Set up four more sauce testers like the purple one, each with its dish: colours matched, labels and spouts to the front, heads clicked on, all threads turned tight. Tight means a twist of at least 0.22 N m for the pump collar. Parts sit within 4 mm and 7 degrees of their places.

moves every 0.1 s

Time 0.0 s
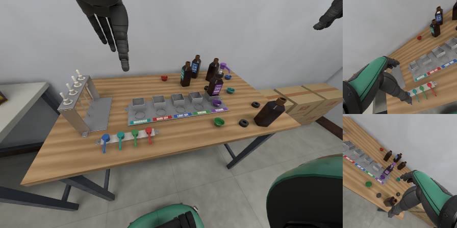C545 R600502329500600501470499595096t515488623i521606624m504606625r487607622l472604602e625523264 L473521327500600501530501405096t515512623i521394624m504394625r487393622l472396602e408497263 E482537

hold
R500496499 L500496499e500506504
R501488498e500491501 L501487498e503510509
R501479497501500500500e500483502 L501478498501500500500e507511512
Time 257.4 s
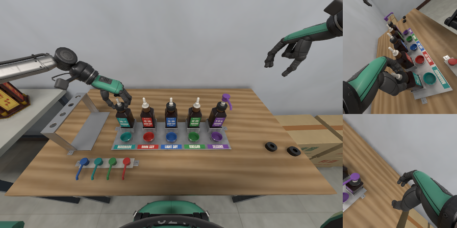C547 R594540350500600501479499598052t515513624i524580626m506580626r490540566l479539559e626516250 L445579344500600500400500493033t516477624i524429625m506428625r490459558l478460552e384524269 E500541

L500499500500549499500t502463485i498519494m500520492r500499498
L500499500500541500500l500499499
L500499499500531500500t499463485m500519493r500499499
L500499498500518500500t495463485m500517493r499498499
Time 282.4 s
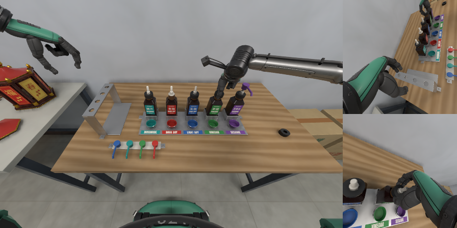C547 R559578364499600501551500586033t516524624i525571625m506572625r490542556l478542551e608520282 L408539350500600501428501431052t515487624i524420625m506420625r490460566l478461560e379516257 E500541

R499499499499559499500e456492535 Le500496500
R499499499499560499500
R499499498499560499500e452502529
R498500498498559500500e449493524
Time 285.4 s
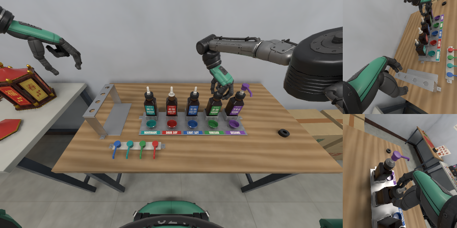C547 R558578363499600500583501444043t517518624i524576625m505576626r490543557l478542551e570517301 L408540351500600501428501431052t515487624i524420625m506420625r490460566l478461560e379516257 E500541

R502500499501451500500i500501500r500498506l501498506
R502499499500447500500t498500500r500500504l500499504
R501500499500447500500t499501500r500500503e537483481
R501500500500447500500t500502500r500500502l500500502
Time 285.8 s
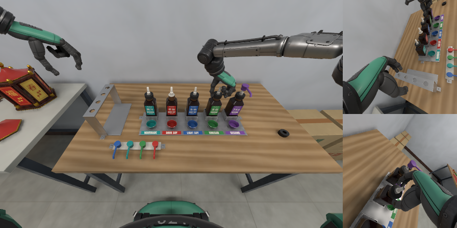C547 R559578363499600500599501513047t515515624i524577625m506577626r490541562l478540556e585508295 L408540351501600501428501431052t515487624i524420625m506420625r490460566l478461560e379516257 E500541

R501501499500447500500r500500502e540490475
R501500500500447500500t500501500r500500502
R500500500500446501500r500500502l501500501
R500500500500446501500
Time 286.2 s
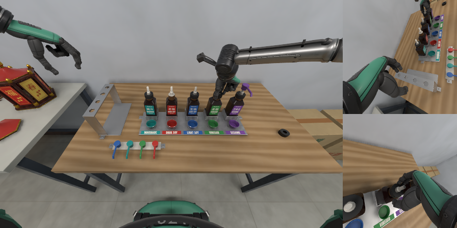C547 R559578363500600499563501578046t515517624i524577625m506577626r490541565l478540558e601506285 L408540351501600501428501431052t515487624i524420625m506420625r490460566l478461560e379516257 E500541

R501500501501447501500l500500501
R501500501501447501500l500499501
R500501501501448500500
R500500501501453500500
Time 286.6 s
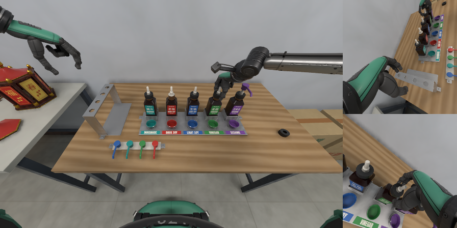C547 R559578364500600500492500600046t515517624i524578626m506577626r490541566l478539559e613512274 L408540350500600501428501431052t515487624i524420625m506420625r490460566l478461560e379516257 E500541

R500500501500457501500
R500500502499459501500i500498500
R499500502500459501500e500524505
R499500501500458501500e496531511
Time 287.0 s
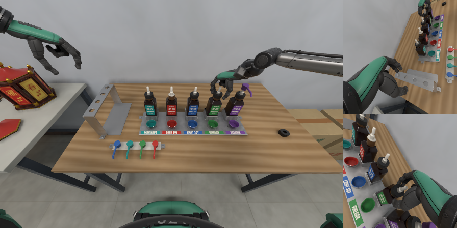C547 R558578364500600501438500578046t515517624i524577626m506577626r490541566l478539559e615519274 L408540351500600501428501431052t515487624i524420625m506420625r490460566l478461560e379516257 E500541

R501501500500453500500
R500502500500448500500i500501500
R498500501500446500500
R497500500500448500500
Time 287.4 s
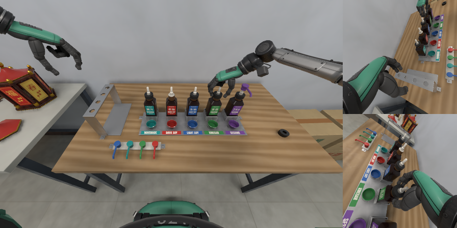C547 R558579365500600501402500521046t515517624i524577626m506577626r490541566l478539559e607528283 L408540351500600501428501431052t515487624i524420625m506420625r490460566l478461560e379516257 E500541

R498499500501457500500
R499499499500469500500
R500500499500483500500
hold
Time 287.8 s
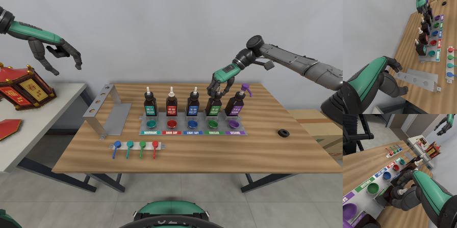C547 R558579364498600501403499474046t515517624i524577626m506577626r490541566l478539559e595530293 L408540351500600501428501431052t515487624i523420625m506420625r490460566l478461560e379516257 E500541

hold
hold
R500499500
hold
R500500502
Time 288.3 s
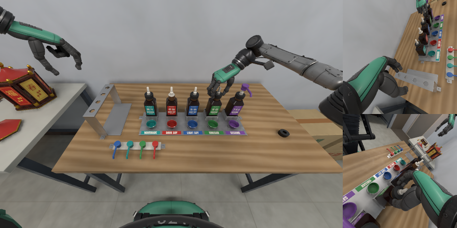C547 R558579364499600501403499474046t515517624i524577626m506577626r490541566l478539559e595530293 L408540351500600501428501431052t515487624i523420625m506420625r490460566l478461560e379516257 E500541

hold
hold
hold
R500500500500501500500t500503500i500496500m500496500
Rt500509500i500491500m500491500
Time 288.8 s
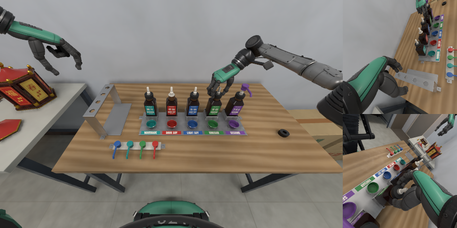C547 R558579365499600501403499475042t515518624i524575626m506575626r490541566l478539559e594530293 L408540351500600501428501431052t515487624i524420625m506420625r490460566l478461560e379516257 E500541

R500500499500502500500t500503500i500498500m500498500
Rt501515497i499494499m500494498r500500498l501500499
R500500499500502500500t503529491i498488496m500488495r500500497l501500497
R500500500500504500500t504538486i498482495m499482493
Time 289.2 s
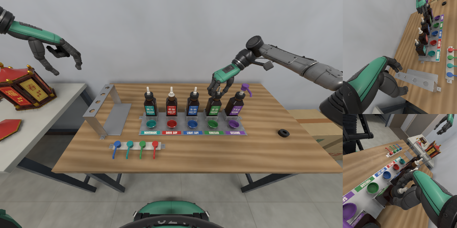C547 R558579365499600501403499477034t515523624i523572625m506572625r490540564l479539557e595530293 L408540351500600501428501431052t515487624i523420625m506420625r490460566l478461560e379516257 E500541

R500499500500514500500t504536487i498482495r500500497l501500497
R501499500500526500500t504537486i498480494m500480493r500500497e527495481
R502499500500541500500l501501498
R502499499500551500500m500481493r500500497l500500498
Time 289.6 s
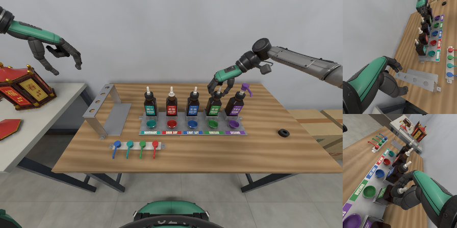C547 R558579365500600501402500520033t515523624i525571625m507572625r490540561l479540555e605528286 L408540351500600501428501431052t515487624i524420625m506420625r490460566l478461560e379516257 E500541

R502500499500554500500
R502499499500551500500r500501497l500500498e525485470
R501499499501548500500
R501500499501546500500
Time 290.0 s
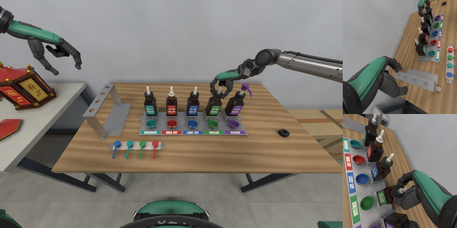C547 R559579364500600501438499579033t514523624i525571625m506572625r490541558l479539552e615523274 L408540350500600501428501431052t515487624i523420625m506420625r490460566l478461560e379516257 E500541

R501499499500545500500r500501499l500501499
R501500499499546500500
R501500499500548500500
R501499499500551500500t506537485r499501499l500501499
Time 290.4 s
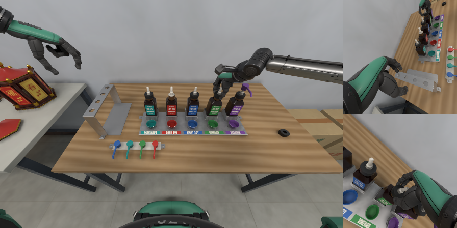C547 R559579364499600501499499600033t514524624i525571625m506572625r490542557l479540552e615520274 L408540351500600501428501431052t515487624i523420625m506420625r490460566l478461560e379516257 E500541

R501499498499555500500
R500499499499558499500
R499499499499559499500
R499499498499559499500e458496535
